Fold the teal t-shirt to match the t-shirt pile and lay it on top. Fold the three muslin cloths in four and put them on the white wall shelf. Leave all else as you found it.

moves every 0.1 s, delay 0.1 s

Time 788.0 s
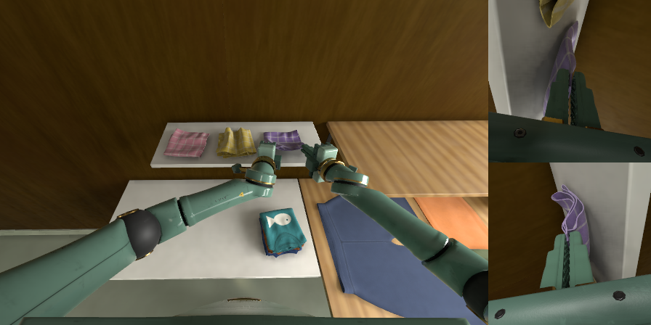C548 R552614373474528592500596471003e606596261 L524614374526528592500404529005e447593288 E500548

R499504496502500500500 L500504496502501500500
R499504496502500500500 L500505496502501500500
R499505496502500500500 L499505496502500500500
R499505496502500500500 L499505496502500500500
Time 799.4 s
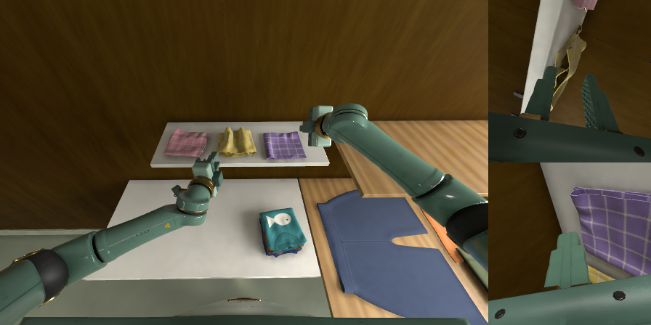C548 R549601383482564575500576435000e602580284 L477616364515520597486404522029e409599271 E500548

L499499511500499498497
L501500511
L501501510
L501501507
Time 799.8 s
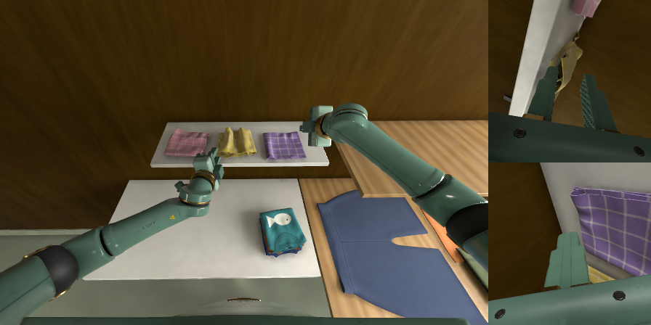C548 R549601383482564575500576435000e602579284 L478616369514520597482404523026e412599273 E500548

L501501504
hold
L500500500
hold
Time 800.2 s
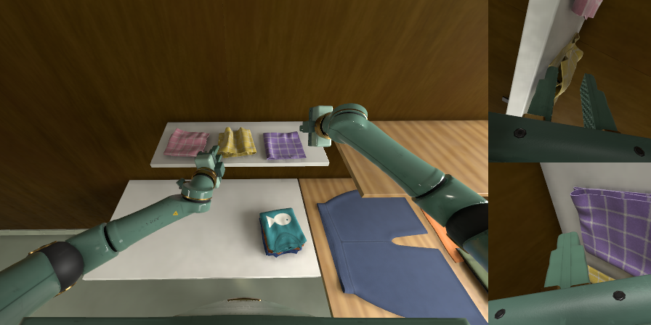C548 R549601383482564575500576435000e602580284 L478616370514520597483404523026e412598274 E500548

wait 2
L500500500
L500501500
L501502501
L501502502
L500500500
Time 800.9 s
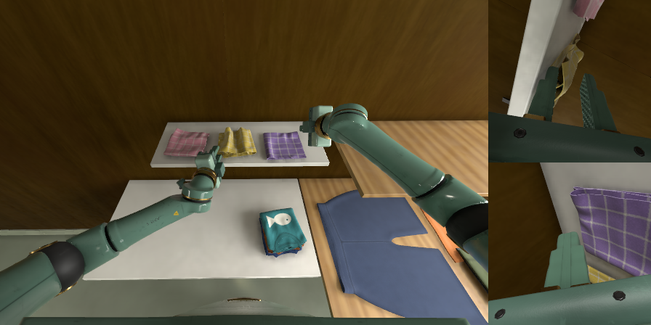C548 R549601383482564575500576435000e602580285 L478617371514520597483404522025e413598274 E500548

hold
hold
hold
hold
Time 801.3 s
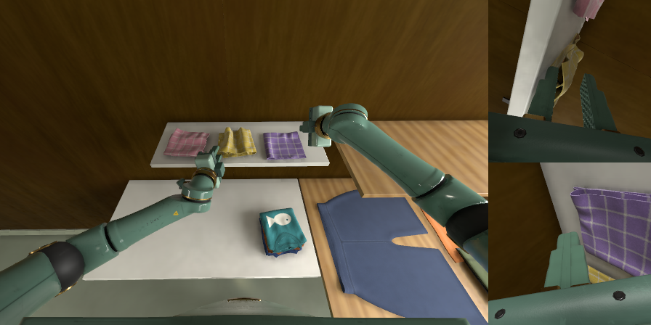C548 R549601383482564575500576435000e602580284 L478617371514520597483404523026e412598274 E500548

hold
L501501500499500500500
hold
L501500502
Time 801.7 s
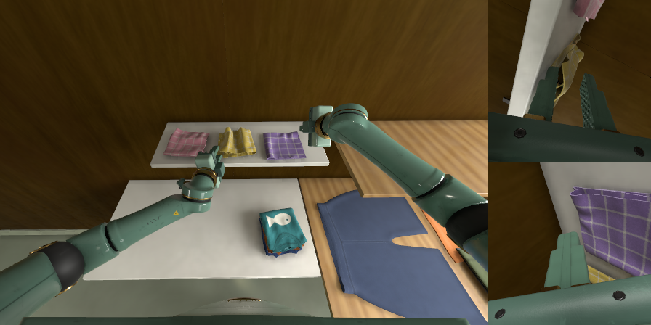C548 R549601383482564575500576435000e602580284 L478617371514521597483404523025e413598274 E500548

L502500503
L502500505
L501501506
L500501507
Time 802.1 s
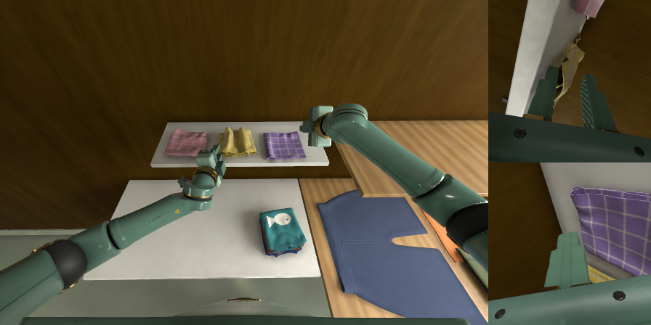C548 R549601383482564575500576435000e602580284 L478617372514521597483404523025e413598275 E500548

L500500507
L500501507
L500501507
L499501507
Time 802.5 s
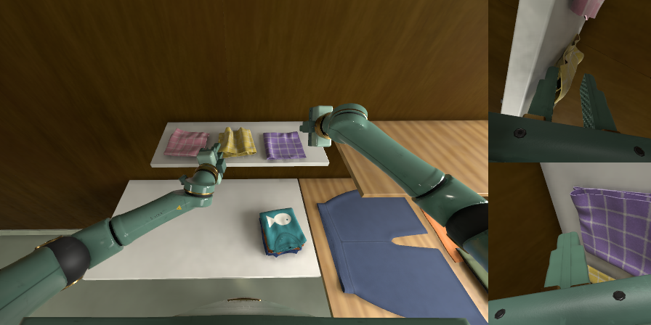C548 R549601383482564575500576435000e602580284 L479617374514521597483404523025e414598277 E500548

L499501507
L499501506
L500501505
L500501504
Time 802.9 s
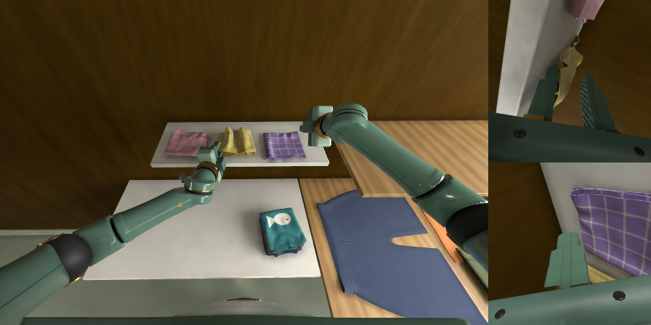C548 R549601383482564575500576435000e602580285 L478617376514521597483404523025e415597278 E500548

hold
hold
L499499502
L499498503500500501497
L499498503
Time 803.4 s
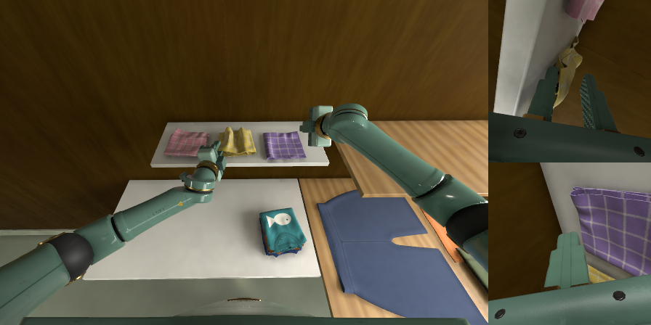C548 R549601383482564575500576435000e602579284 L478616377514521597483404523022e415597278 E500548

L500497501
L499496501
L499496501
hold
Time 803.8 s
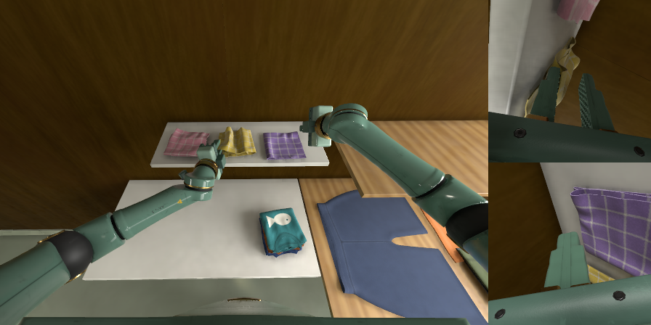C548 R549601383482564575500576435000e602579284 L478615378514521597484404523022e415596279 E500548

hold
L500499500
hold
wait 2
L500498500501500499500
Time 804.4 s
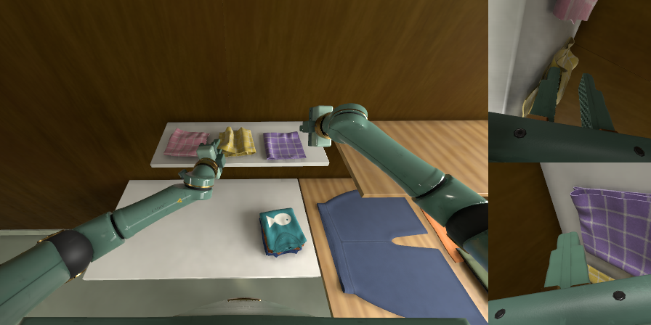C548 R549601383482564575500576435000e602579284 L478615378514521597484404523022e415596279 E500548

L500497499501500499496
L499497499
L499497499
hold
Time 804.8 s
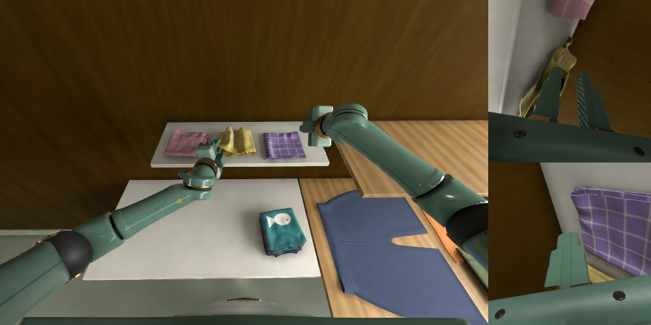C548 R549601383482564575500576435000e602579284 L478614378514520597483404523018e415596278 E500548

hold
hold
L500499499500500500493
hold
hold
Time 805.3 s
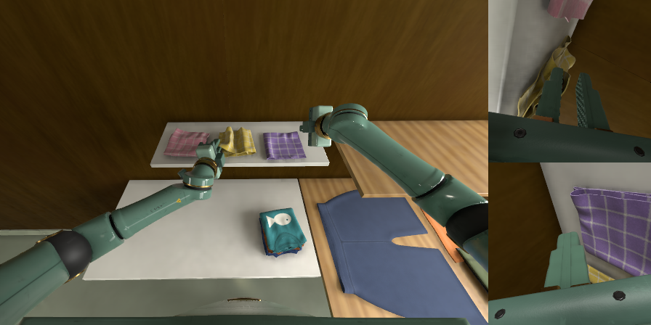C548 R549601383482564575500576435000e602580284 L478614378514520597483404523011e415596278 E500548

hold
L500500500500500500489
hold
hold
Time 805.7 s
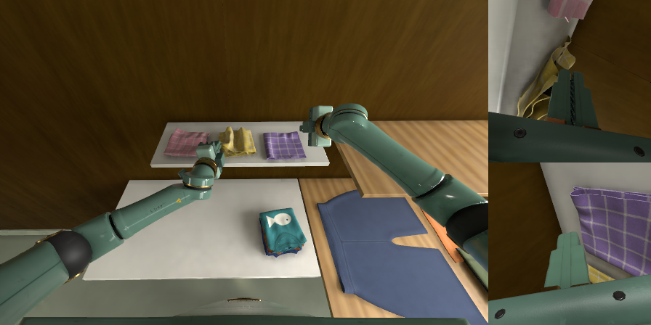C548 R549601383482564575500576435000e602580284 L478614378514520597483404523002e415596278 E500548

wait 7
R501499497 L500498499
R501498493501500500510 L501496499499500501500
R502497489502500500507 L503493499499500503500
R502496486503500500506 L505490499498501504500
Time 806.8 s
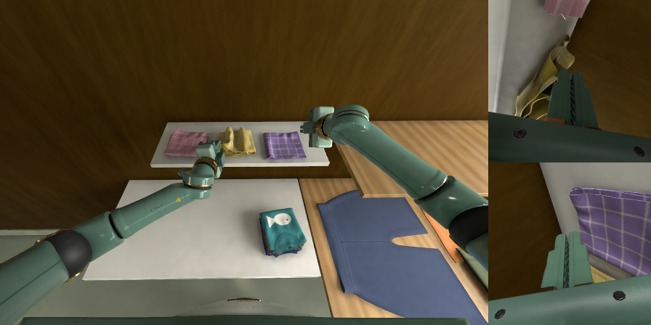C548 R550601380482563576500577436004e604580282 L478613378514521597485404523002e415596279 E500548

R502496485503500500500 L505488499498501504500
R501497484503500500505 L504488499498501504500
R501497484503500500500 L505487498498501504500
R500498484503500500504 L506487498498501505500
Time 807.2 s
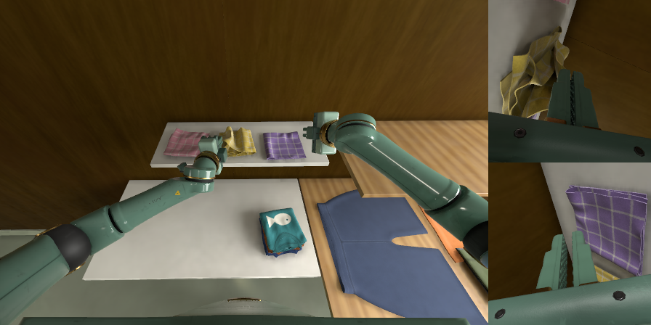C548 R551600374482559578500580440008e608581278 L480608377514525596491404526002e414594281 E500548

R500498485503500500500 L506486498498501505500
R500499485503500500500 L506486498498501504500
R501499484502500500500 L506485498497501504500e500491509
R500499484502501501506 L506485498497501504500
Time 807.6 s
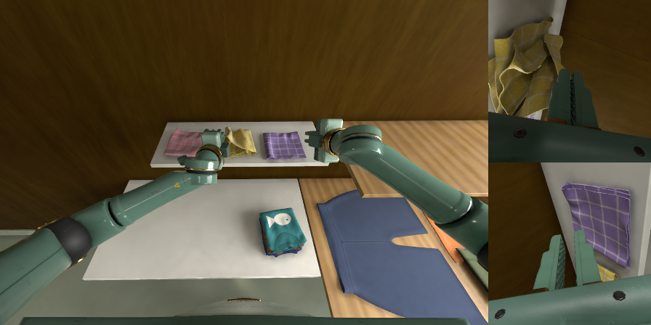C548 R551599367482556581500582443012e611582273 L483602377514529595497405530002e415591285 E500548

R499500484502503505500 L506484497497501503500
R499501484501505509505 L507483497497500501500
R498500483500506511500 L508481496496500500500
R497500483500506511504 L509480496496500500500
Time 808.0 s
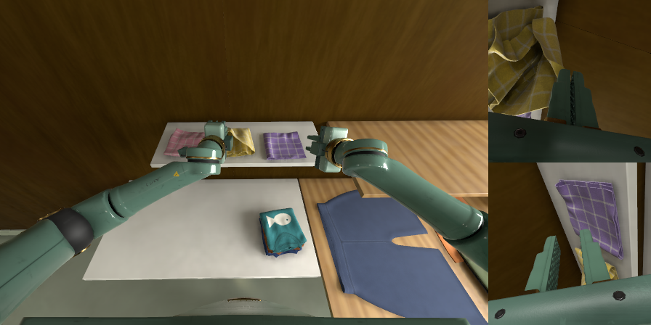C548 R550599361482553583488582444023e613585267 L486595375514534593500406534002e417589288 E500548

R496501483500506511500 L509479496496500500500
R495502483500506511505 L508479495496500500500
R495502483500506511500 L507478495496500500500
R495502484500506511504 L507478494496500500500
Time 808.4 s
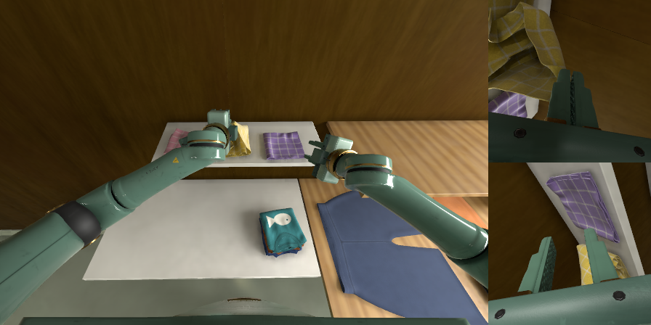C548 R549600354481550584470579446032e613589261 L489587373514539591500408539002e421587291 E500548

R494503484500506511500 L505478494496500500500
R494503485500506511503 L503478494496500500500e507492509
R494504485499507511500 L502478494496500500500e507491509
R493505486499507511503 L501478494496499500500
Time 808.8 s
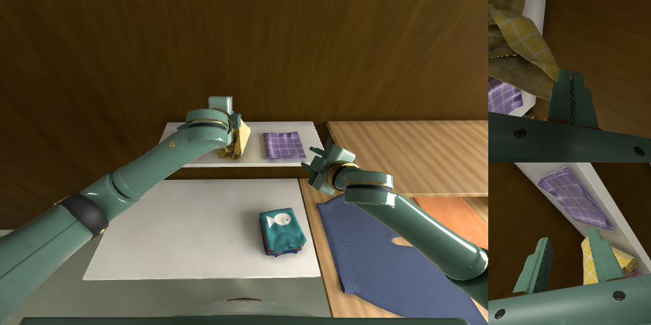C548 R547601348481548586453572449039e610594255 L491578371514544589500410545002e424584294 E500548

R492506486499506511500 L501477493495499499500
R492507486499506512503 L501477493495500500500
R491508487499506512500 L501477492496500500500
R490509487499506511503 L500477492496500500500
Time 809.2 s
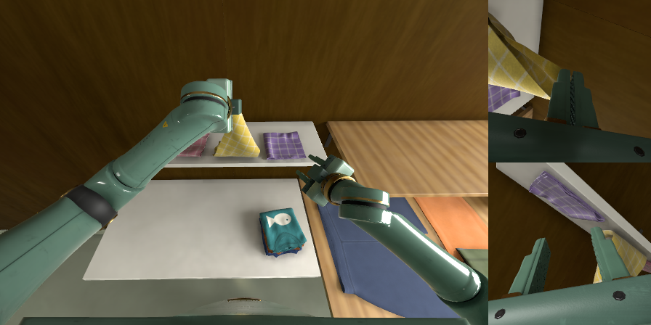C548 R544604343481546587439563453045e607598249 L491570368514549586500413550002e427582296 E500548

R489510488499506511500 L500476491496500500500
R490511488499506511500 L500476491496500500500
R492509490500505509500 L501480492497500500500
R494507493500503506500 L501486495497500500500
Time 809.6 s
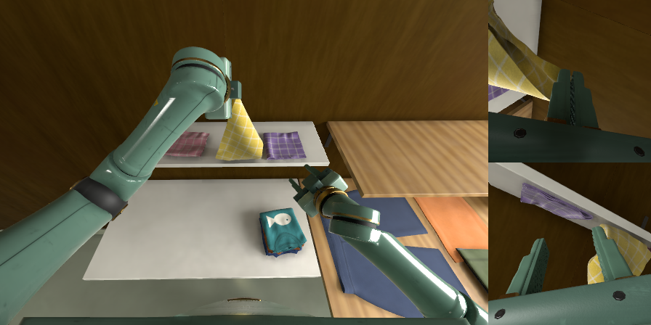C548 R539609337481544588425551458048e600605240 L491559365514554583500416555002e433578300 E500548

R496504496500502503500 L500492497
R498501499500501501503
L500500500
hold
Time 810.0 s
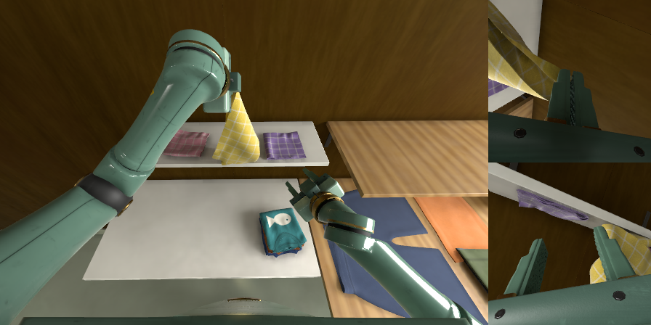C548 R538610337482543588423549460051e598606239 L491557364514555582500417556002e435577300 E500548

hold
hold
hold
hold
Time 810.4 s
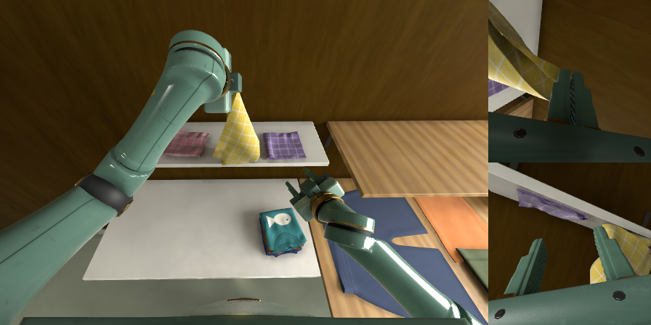C548 R538610337482543588423549460051e598606239 L491557364514555582500417556002e435577300 E500548

hold
B496500500
B486500500
B471500500
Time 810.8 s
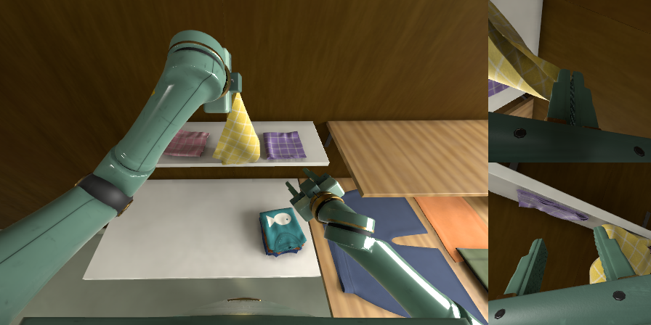C548 R538610336482543588423549460051e598606237 L491558364514556582500417556002e435577299 E500548

B457500500
B447500500
B441500500
B440500500
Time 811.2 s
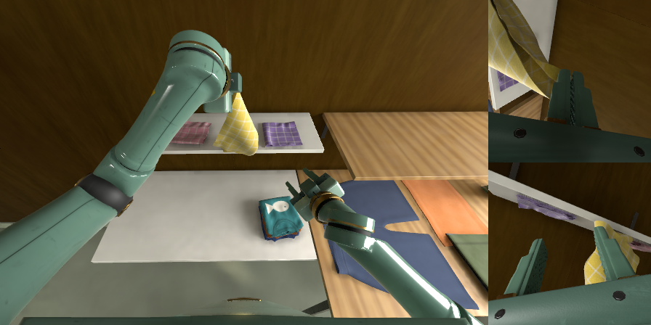C548 R538610337482543588423549460051e598606239 L491557364514555582500417556002e435577301 E500548

B445500501
B453500501
B465500500
B480500500
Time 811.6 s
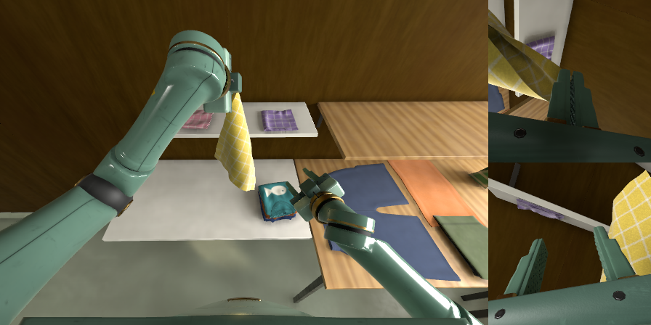C548 R538610337482543588423549460051e598606240 L491557364514555582500417555002e435577302 E500548

hold
hold
hold
hold
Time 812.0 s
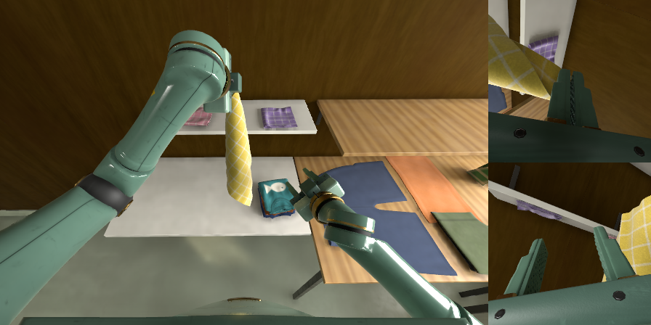C548 R538610336482543588423549460051e598606238 L491558364514555582500417556002e435577299 E500548

hold
hold
hold
hold
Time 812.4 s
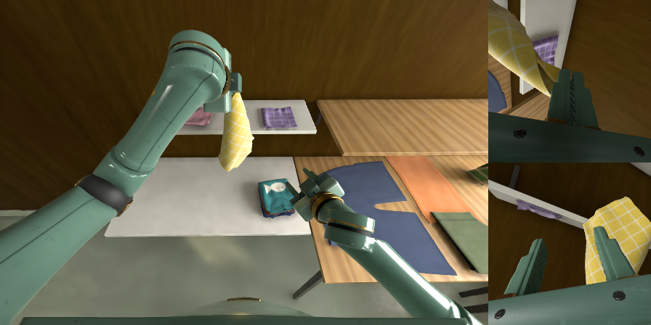C548 R538610337482543588423549460051e598606239 L491557364514555582500417556002e435577300 E500548

hold
B500501500
B500506500
B500515500
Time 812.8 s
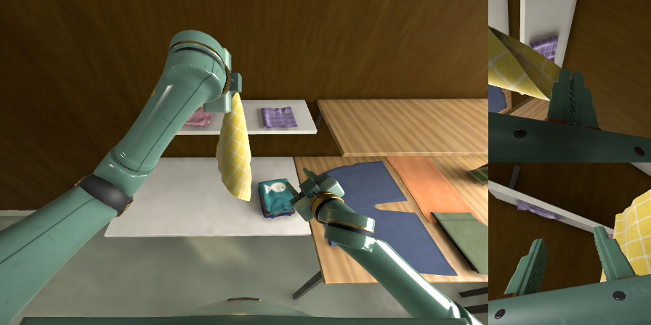C548 R538610337481543588423549460051e597606239 L491557364514555582500417556002e434577301 E500548

B501525500
B501534500
B501542500
B501547500
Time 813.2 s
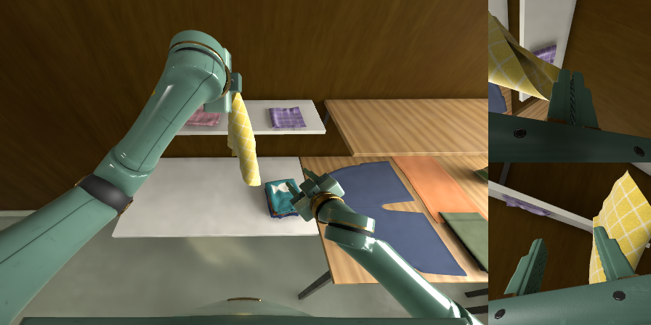C548 R538610337481543588423549460051e598606239 L491558364514555582500417556002e434577300 E500548

B501551500
B502554500
B502555499
B502553499
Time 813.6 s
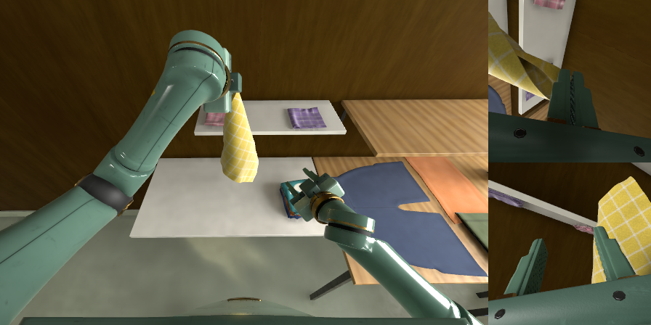C548 R538610337482543588423549460051e598606239 L491557364514555582500417556002e435577300 E500548

B501550500
B501544500
B501537500
B501528500
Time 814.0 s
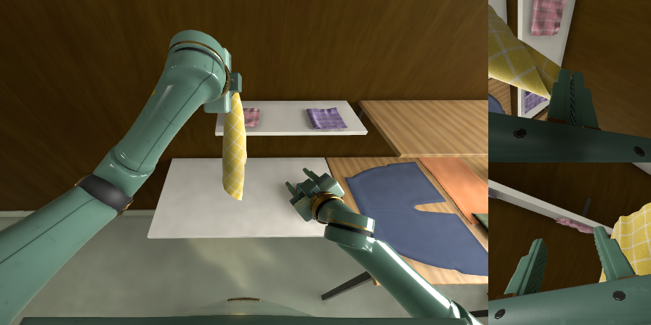C548 R539610337482543588423550460051e599606239 L491557364514555582500417556002e435577300 E500548

B501519500
B500510500
hold
hold
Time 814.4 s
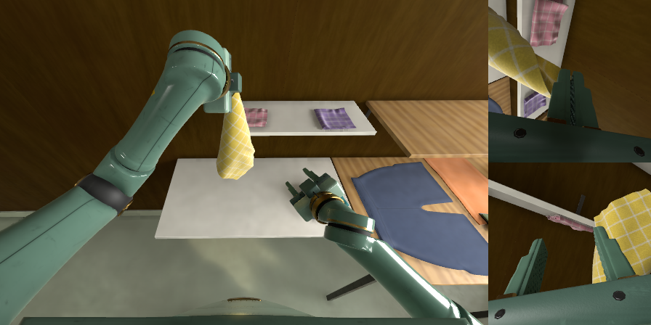C548 R538610337482543588423549460051e598606239 L491558364514555582500417556002e435577300 E500548

hold
hold
hold
hold
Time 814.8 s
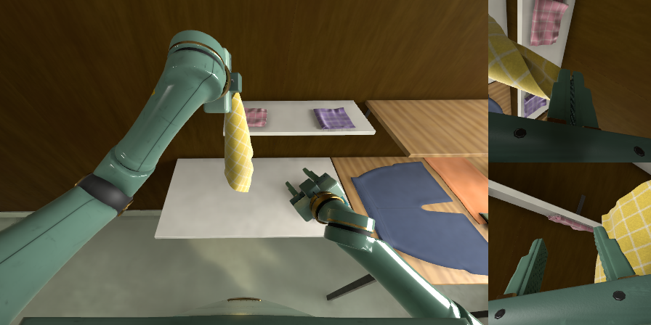C548 R538610337482543588423549460051e598606239 L491558364514555582500417556002e435577300 E500548

hold
hold
R500501500 L500501500
R499504500e496507497 L499504500e501505500
